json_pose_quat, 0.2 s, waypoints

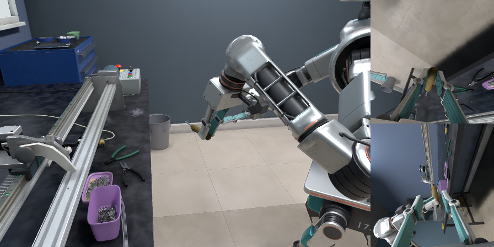R 498 348 111, 39 92 0, 12 -5 -99, 46. L 485 515 113, 42 -16 -89, 40 92 2, 21. Camera 149 1218 468, 46 -80 -39, -87 -50 -2
{"right": {"position": [0.498, 0.348, 0.111], "rotation": [0.684, -0.700, 0.095, -0.182], "gripper": 0.046}, "left": {"position": [0.485, 0.515, 0.113], "rotation": [0.230, 0.200, 0.952, -0.036], "gripper": 0.021}}

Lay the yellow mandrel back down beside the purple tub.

{"right": {"position": [0.494, 0.337, 0.111], "rotation": [0.684, -0.700, 0.090, -0.185]}, "left": {"position": [0.492, 0.625, 0.103], "rotation": [0.228, 0.211, 0.950, -0.029], "gripper": 0.000}}
